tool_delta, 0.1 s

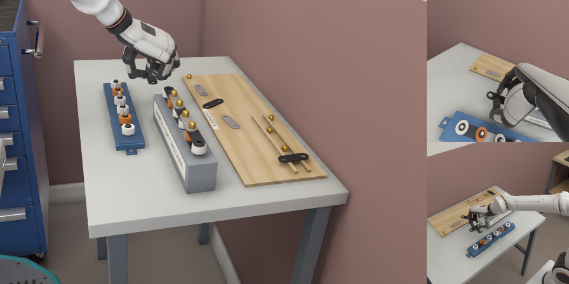R -125 472 1102, -4 96 27, 97 -2 23, 7, tips 25 46 155, 26 85 156, 9 64 89, -15 60 80, -31 59 72. Base. Camera 1392, 4 51 86, 100 -8 0

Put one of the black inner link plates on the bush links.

R520445507503503496493t501510496i501491496m500500500r500500500l501500500 B500500500
